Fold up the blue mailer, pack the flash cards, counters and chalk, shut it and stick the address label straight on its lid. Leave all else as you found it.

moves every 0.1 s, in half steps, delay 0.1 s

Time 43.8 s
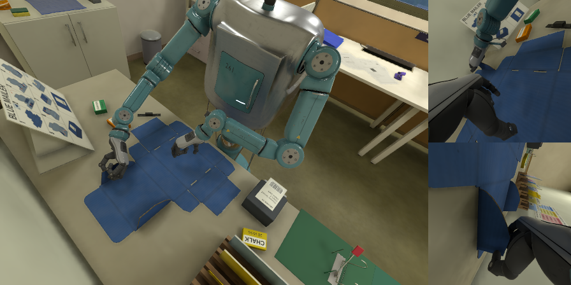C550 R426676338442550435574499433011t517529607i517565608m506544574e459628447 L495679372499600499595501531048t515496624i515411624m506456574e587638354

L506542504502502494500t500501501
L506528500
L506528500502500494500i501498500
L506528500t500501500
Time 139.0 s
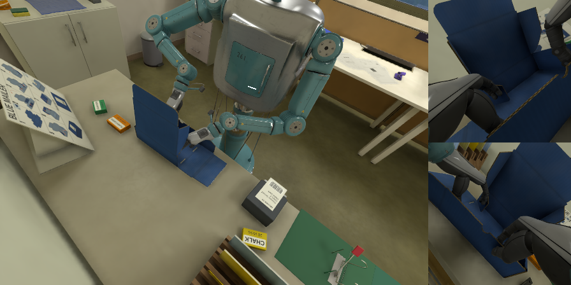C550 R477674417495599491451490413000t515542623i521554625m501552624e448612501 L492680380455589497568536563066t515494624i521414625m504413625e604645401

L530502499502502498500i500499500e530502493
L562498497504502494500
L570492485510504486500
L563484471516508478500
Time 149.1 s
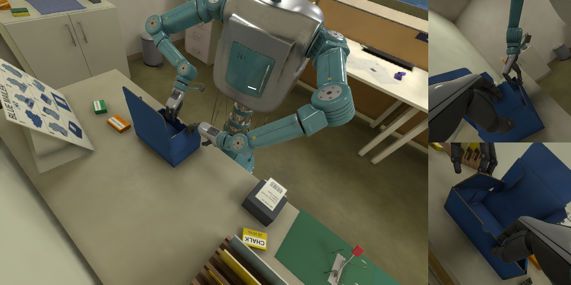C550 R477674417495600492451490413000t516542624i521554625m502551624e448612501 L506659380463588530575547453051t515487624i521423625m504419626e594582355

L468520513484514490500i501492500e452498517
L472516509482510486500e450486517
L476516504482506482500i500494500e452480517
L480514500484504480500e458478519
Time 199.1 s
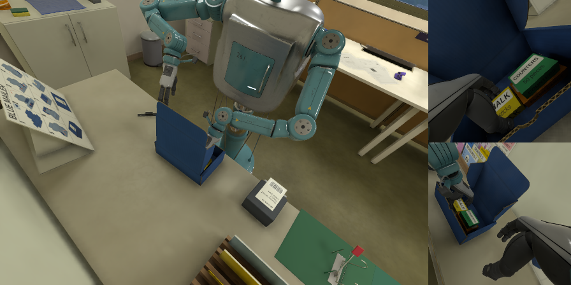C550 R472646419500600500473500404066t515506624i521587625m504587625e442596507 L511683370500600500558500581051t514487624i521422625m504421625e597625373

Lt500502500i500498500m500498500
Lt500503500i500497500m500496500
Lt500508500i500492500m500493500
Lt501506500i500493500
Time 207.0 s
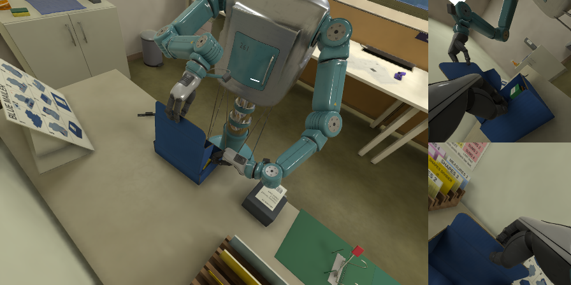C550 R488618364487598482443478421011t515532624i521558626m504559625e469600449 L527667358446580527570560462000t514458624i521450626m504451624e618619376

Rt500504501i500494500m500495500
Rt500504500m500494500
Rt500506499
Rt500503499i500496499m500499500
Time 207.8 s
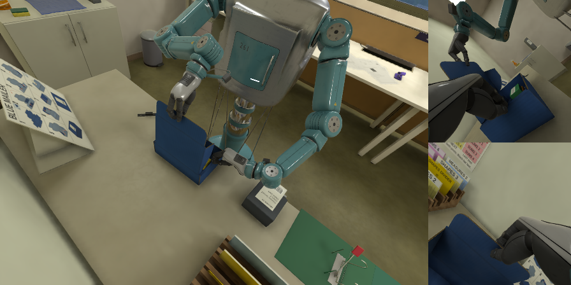C550 R488618364485597479443475422000t515538624i521550625m504551624e469601449 L527667358446580527570560462000t514458624i521450626m504450624e618619376

R498504508472500521500
R502506512468500523500 L502522502
R506508514468500523500t505539478
R506510514468500523500e495522526
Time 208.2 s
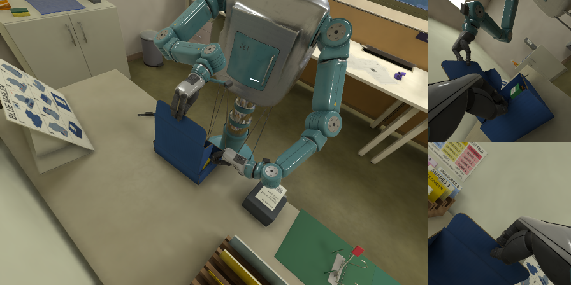C550 R488618365472588461448452429000t516538624i522550625m507550624e467605454 L527667358446580527570560462000t514458624i521450626m504450624e617619376

R506510514468500523500e497520526
R508512516468500525500e500522524
R508512516466500525500
R506514514466500525500
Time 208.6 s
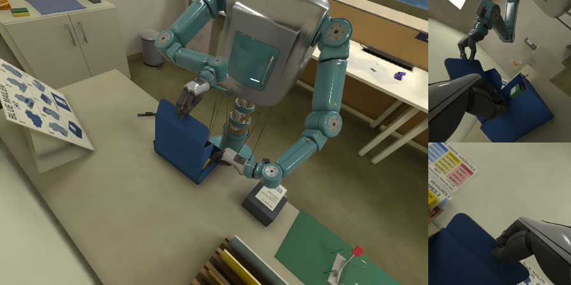C550 R491620368459572444458430442000t516539624i522550626m507551625e467610459 L527667358446580527570560462000t514458624i521450626m504450624e617619376

R506516514466500525500
R506518512466500525500
R506518512466500525500e510516510
R504518512466500525500e512514504
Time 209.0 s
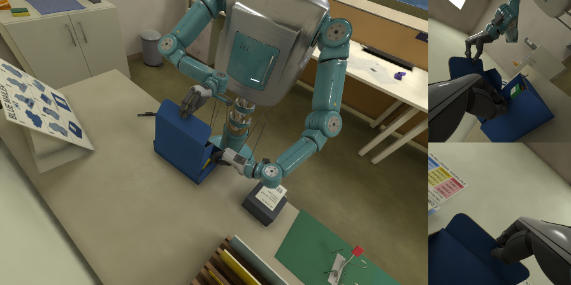C550 R492622371449549430471413460000t516539624i522550626m507551625e469615464 L527667358446580527570560462000t514458624i521450626m504450624e617619376

R504518510466500523500e516514502
R504518510466500523500
R502522508466500525500
R502524506466500525500
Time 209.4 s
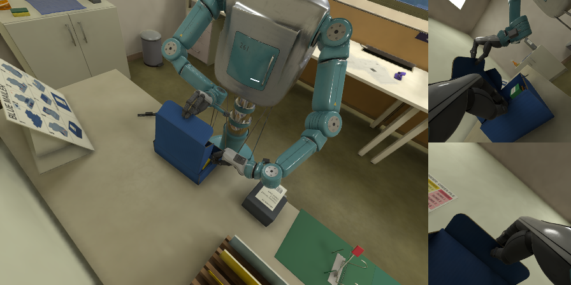C550 R494624373443524421486403481000t516539624i522550626m507551625e473618464 L527667358446580527570560462000t514458624i521450626m504450624e617619376

R502526506466500525500
R502536506466502525500e548528491
R502552506468502523500e568534491
R504560508480500514500t502521492i498485494m498493497e564532497
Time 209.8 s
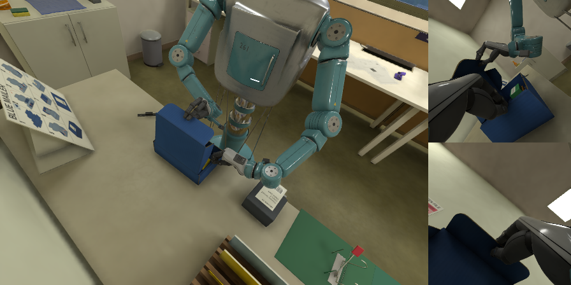C550 R495629375441494420503400505000t516539624i522550626m507551625e480623462 L527667358446580527570560462000t514458624i521450626m504450624e617619376

R504556510500498502500t500499500i500499500m500499500
R504548508514500492500t500498500i501500500m501500500
R502538506522502486500t500499500i501501500m501501500
R502530504524500484500t500502499i500498499m500498499
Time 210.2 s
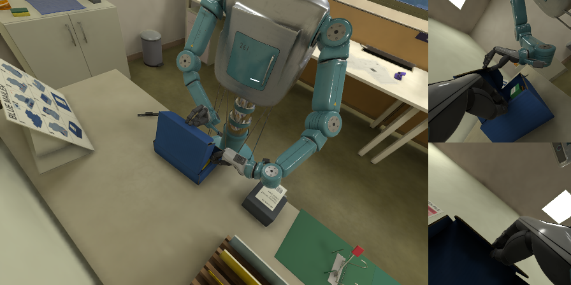C550 R497639377441493419504400506004t516535625i522553627m508555626e489628463 L527667358446580527570560462000t514458624i521450626m504450624e617619376

R500528502526500483500t500503499i499498499m499497498
R500526500526500483500t500499499i500507500m500501498
R498524498528500481500t500495498i499514497m499508498
R498520496528500481500t500489498i499520494m498512497
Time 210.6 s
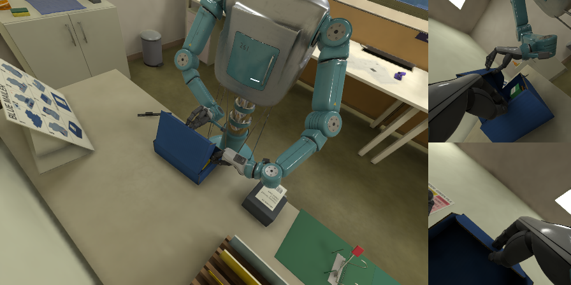C550 R498643378442512420493401490016t516530625i522559628m508563627e486629468 L527667358446580527570560462000t514458624i521450626m504450624e617619376

R496514496526500483500t499485499i499526494m498515497
R500502500526500483500t499499500i500504500m497501497
R502482506526500481500t500499501i500498503m497501498
R506466512528500479500t500496501i500497503m496503499
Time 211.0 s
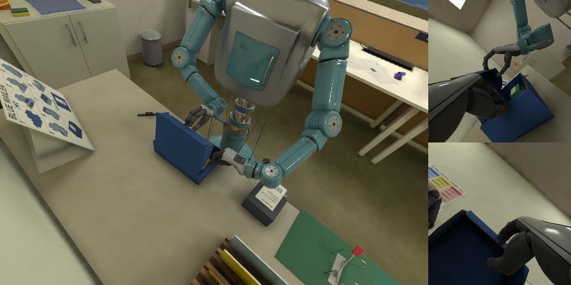C550 R498645379444534424480406472041t515521624i521578623m505576624e482629472 L527667358446580527570560462000t514458624i521450626m504450624e617619376

R508460512530500477500t500492500i500504501m496508499e474488511
R510456510530500477500i500505500m498507500e482488498
R514454504530500479500i500504500m501502502e492490490
R516454502530500479500m502498502e502494482
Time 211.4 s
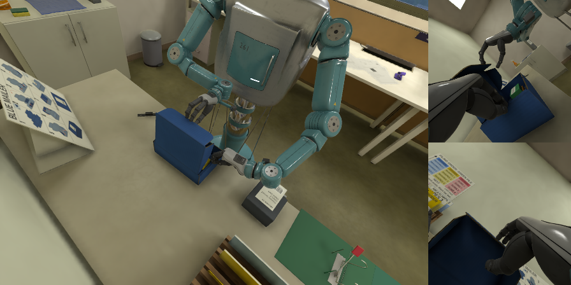C550 R500637382452558434466418454051t515515624i521580625m501582623e477627474 L527667358446580527570560462000t514458624i521450626m504450624e617619376

R518454500530500479500e507494474
R518452494530500479500i500499500m501498501e513490460
R518446482530500477500e521484444
R517442470530500477500i500498500e529478431
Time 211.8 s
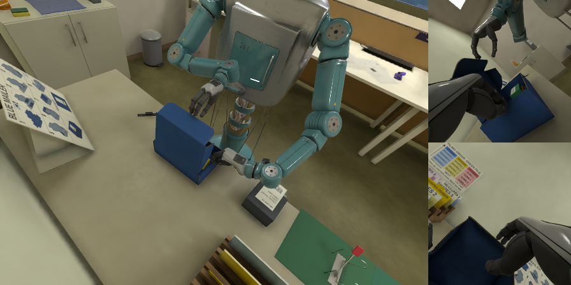C550 R505627382462577448455436438051t515514624i521581625m504579625e478625469 L527667358446580527570560462000t514458624i521450626m504450624e617619376

R517442462530500479500e536470423
R515450450530500479500e538462421
R511460438530500479500
R507468430530500479500e532444425
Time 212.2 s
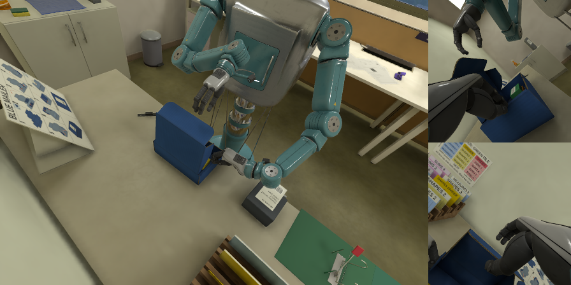C550 R509617374476591467446459426050t515514624i521579625m504579626e485619453 L527667358446580527570560462000t514458624i521450626m504450624e617619376

R504476426530500479500e519428428
R502482424528500479500e507416434
R500490424526500479500e505416444
R497494442518500486500e505436462
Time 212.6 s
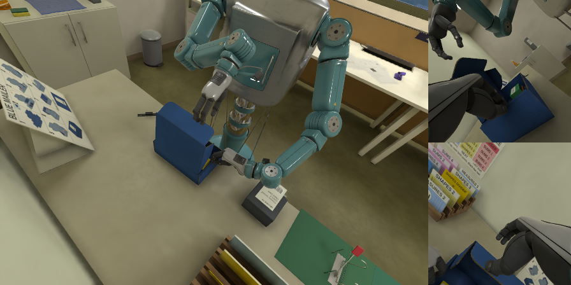C550 R511612360490599488442484420050t515514624i521579625m504579626e490605438 L527667358446580527570560462000t514458624i521450626m504450624e617619376

R497500470e502468484
R496502492500500498500
hold
hold
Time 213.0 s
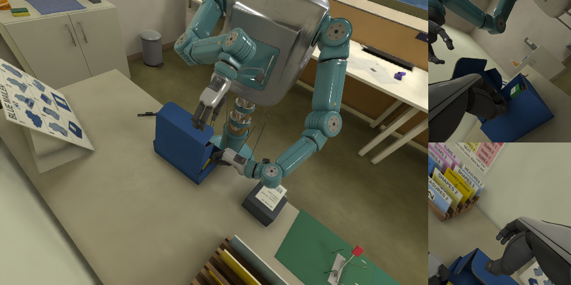C550 R511611355495600493441492419050t515514624i521579625m504579626e491596433 L527667358446580527570560462000t514458624i521450626m504450624e617619376

hold
hold
R500504498
hold
hold
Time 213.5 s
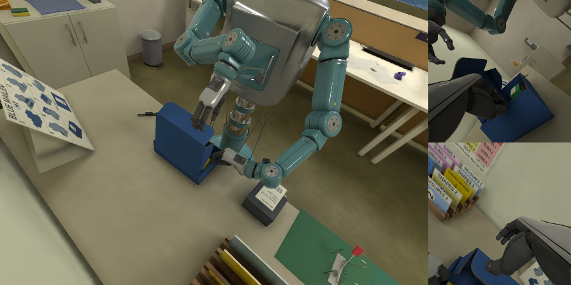C550 R511612355495600493441491419050t515514624i521579625m504579626e491596433 L527667358446580527570560462000t514458624i521450626m504450624e617619376

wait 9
Lt501497499i500505498m500501500
hold
hold
R496508494502500498500 L504512502
R494514492504500498500e494492498 L506504500
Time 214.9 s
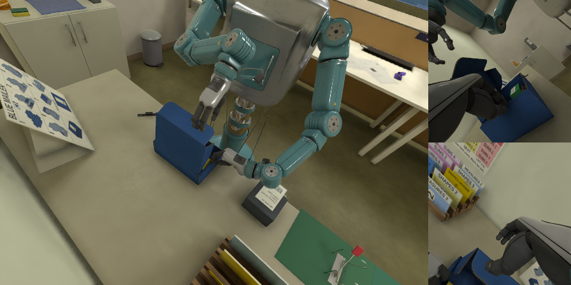C550 R511612355495600493441491419050t515514624i521579625m504579626e491596433 L527667358446580527571560462000t514458624i522449626m504449624e617619376

R492518492506500498500e490488498 L504496502t501498499i499505498m500502500
R492514492504500496500e490490498 L502492502t501497499
R494514494504500496500e494492498 L496494500500502498500t501497499i499504499m500501500
R494516494504500496500e494490498 L492500500t501497499i500502499
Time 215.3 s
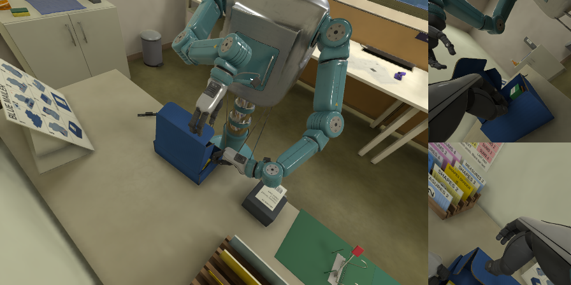C550 R509615353498600496441496419050t515514624i521579625m504579626e489595433 L527666358448581527572559462000t514459624i522450625m504451625e619619376

R492516492504500496500e494490498 L492508500
R492516494504500496500e494490496 L496514502
R494518494506500498500e496490498 L498520502t501492497i499504498m500502499
R494516492504500498500e498490496 L500526502t502487496i499506497m500503499
